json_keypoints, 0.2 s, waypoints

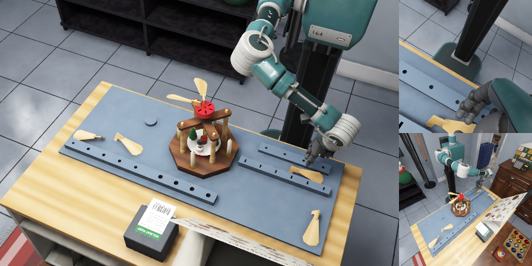R 447 86 891, 31 -20 -93, -95 -2 -31, 15, tips 15 32 124, 24 62 126, 6 62 125, -10 40 66, -22 39 59. Base. Camera 1282 65 1948, -58 -25 -78, -40 92 1
{"arm": {"points": [409.8, 109.3, 1002.5, 463.2, 86.2, 896.1, 430.2, 85.5, 885.4], "thumb": [15.2, 32.0, 123.9], "index": [24.0, 61.7, 125.9], "middle": [6.5, 61.5, 125.1], "ring": [-9.7, 40.3, 65.8], "little": [-21.5, 39.4, 59.1]}, "base": [0.0, 0.0, 0.000]}

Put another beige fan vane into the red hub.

{"arm": {"points": [403.7, 120.0, 992.5, 461.5, 102.7, 887.2, 428.3, 97.5, 875.8], "thumb": [15.2, 31.8, 124.0], "ring": [-9.8, 40.2, 65.6], "little": [-20.9, 39.5, 59.3]}, "base": [-0.2, -0.1, 0.000]}
